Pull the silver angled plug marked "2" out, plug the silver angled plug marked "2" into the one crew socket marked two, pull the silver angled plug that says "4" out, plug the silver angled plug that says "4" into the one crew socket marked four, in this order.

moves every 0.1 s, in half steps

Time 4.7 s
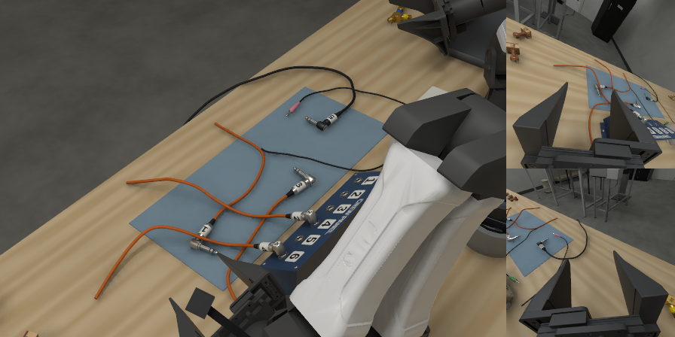C544 R563654514407536499495489599075 L479655361444528578575475562075

L500500500500500500495
L505496507497512505500
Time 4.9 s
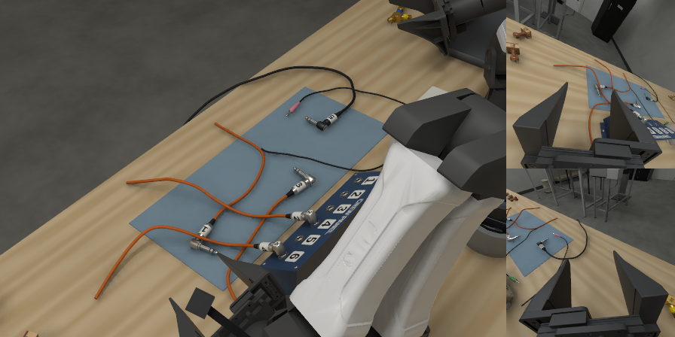C544 R563654514407536499495489599075 L479655361444528578575475562075

L512488516491528516488
L518480522484542523500
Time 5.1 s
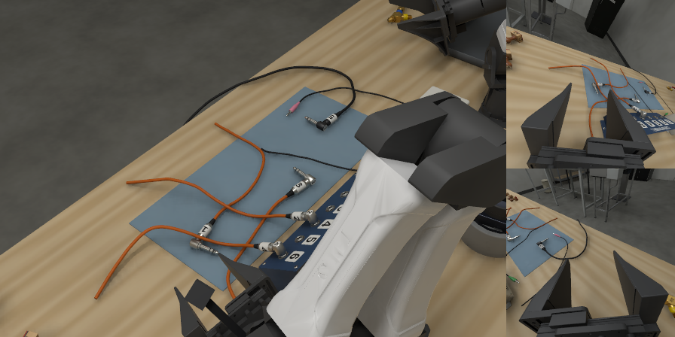C544 R563654514407536499495489599075 L480654363452528583583483553063

L521478528482550527494
L522476529481554528500
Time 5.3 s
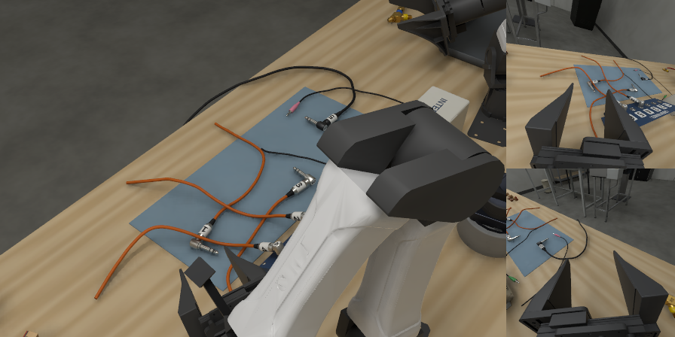C544 R563654514407536499495489599075 L482651366465530589592494539057

L524478530481556528495
L526476531481558528500
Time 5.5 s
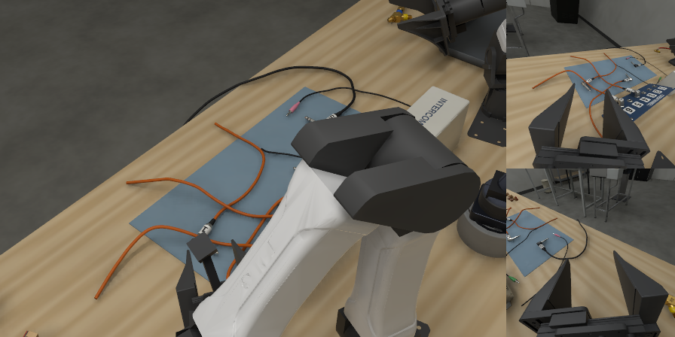C544 R563654514407536499495489599075 L484649369479533592598506520052

L526478531482556527497
L526478531481556528500
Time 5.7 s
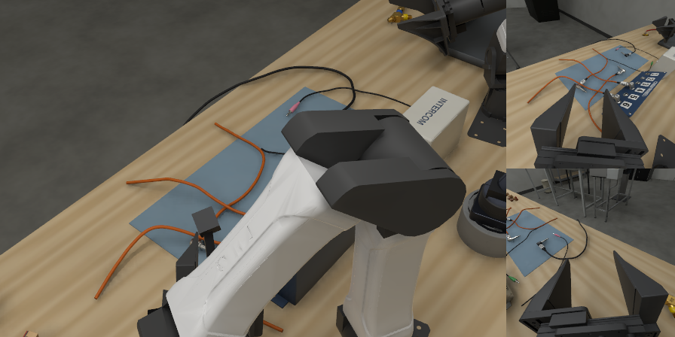C544 R563654514407536499495489599075 L487647372493538592599516500049

L526482531481556528497
L526486531481556526500
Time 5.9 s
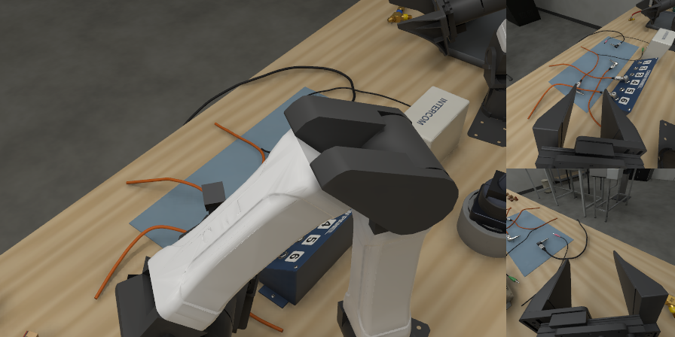C544 R563654514407536499495489599075 L489645375507544590595526480046

L524488530481554526497
L524490530481554528500
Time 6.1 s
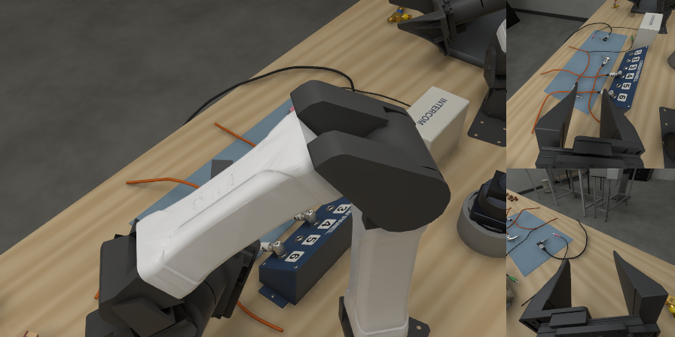C544 R563654514407536499495489599075 L491644378518551584587532462043

L524494530481556528497
L524498530480556527500
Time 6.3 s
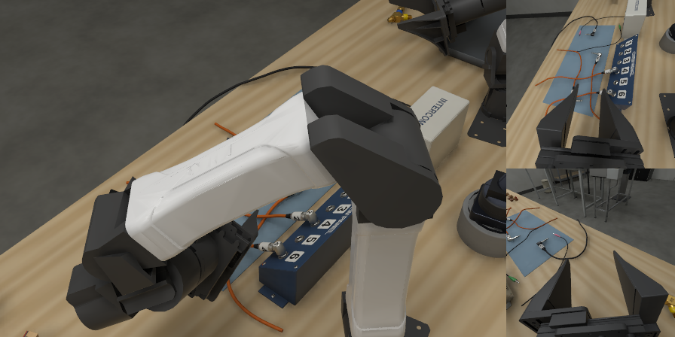C544 R563654514407536499495489599075 L494644381528558576574537444040

L522500531480556527496
L523502532480556527500
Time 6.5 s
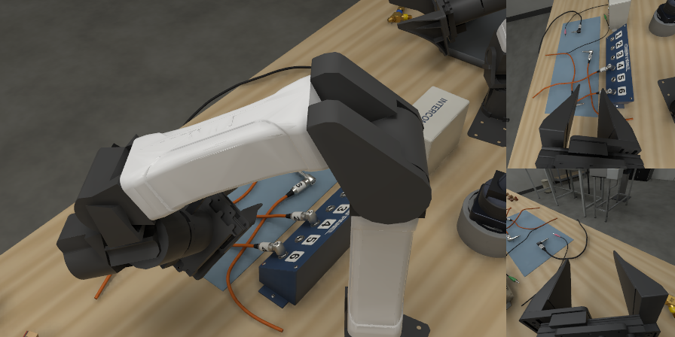C544 R563654514407536499495489599075 L496644385536567565557540428036

L522504529482554527497
L522508529482554527500
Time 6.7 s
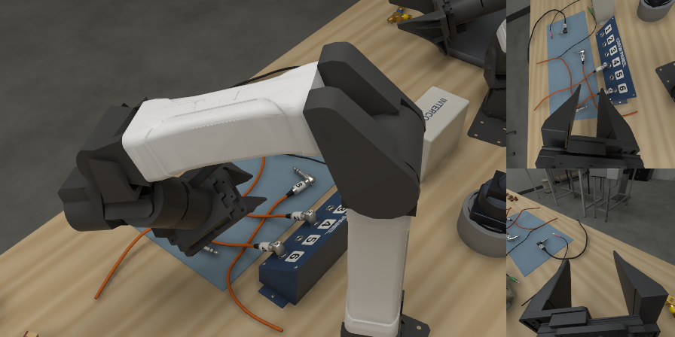C544 R563654514407536499495489599075 L497644387539572557544540420033

L522512531480556527500
L522516531479556529500
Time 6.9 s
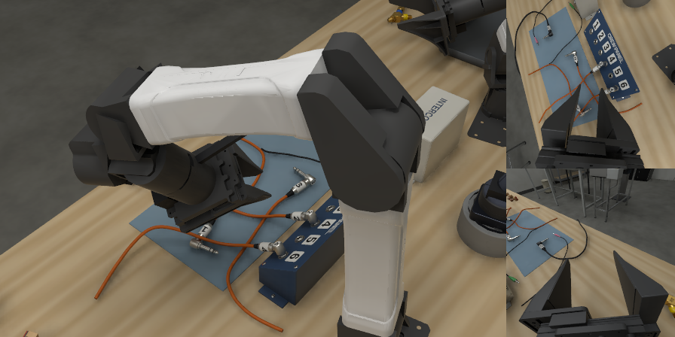C544 R563654514407536499495489599075 L500646391542581541519536409033

L522518531481554528500
L522520531481556528500
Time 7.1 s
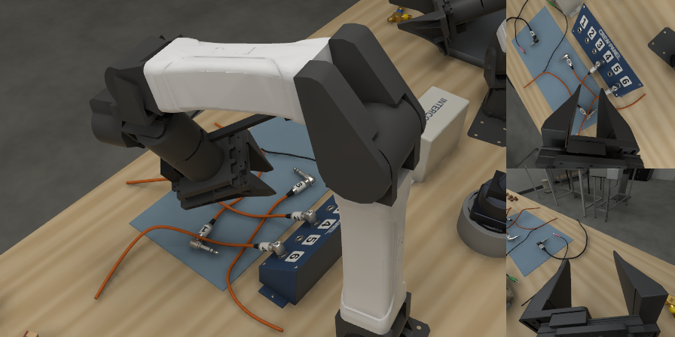C544 R563654514407536499495489599075 L502648394540587528498531405033

L520520530481556528500
L519522532480556530500
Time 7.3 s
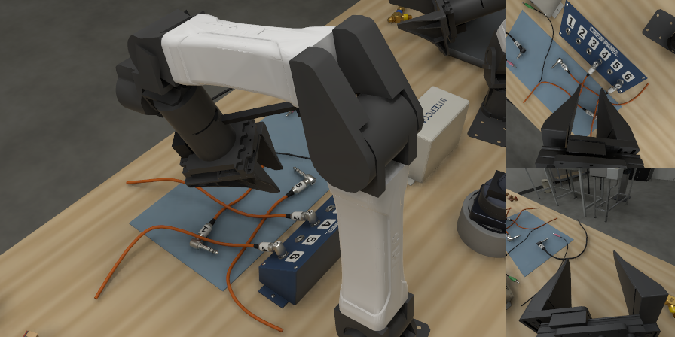C544 R563654514407536499495489599075 L505650397536592514477523406033

L518522533482554531500
L520522534483554529500
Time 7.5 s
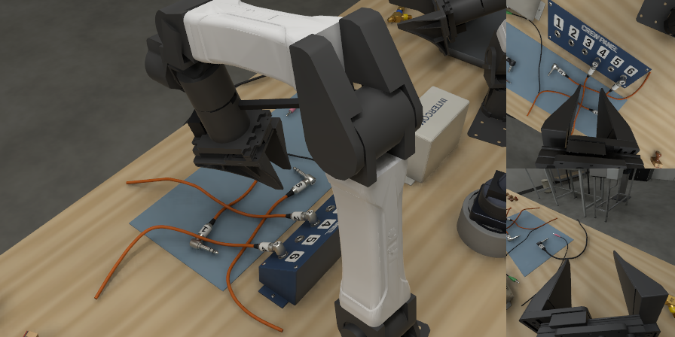C544 R563654514407536499495489599075 L506651399530595505463516409033

L521522533481554528500
L517522523485542522500
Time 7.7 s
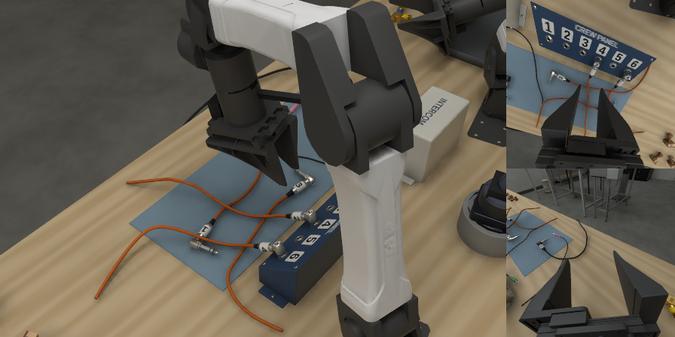C544 R563654514407536499495489599075 L508654403518598492442504419033

L515520511492524514500
L511514502497510505500
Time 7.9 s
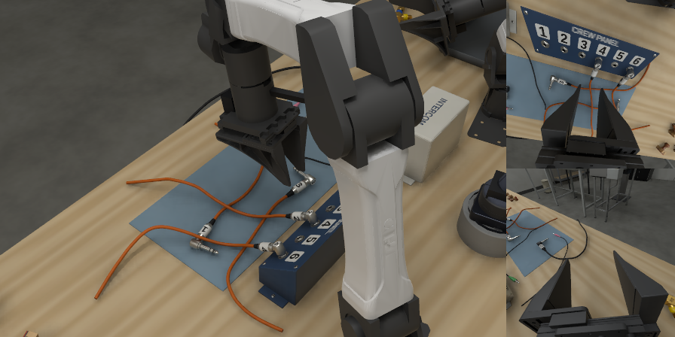C544 R563654514407536499495489599075 L510656403514598489437500422033

L503508499499504502500
L500504500
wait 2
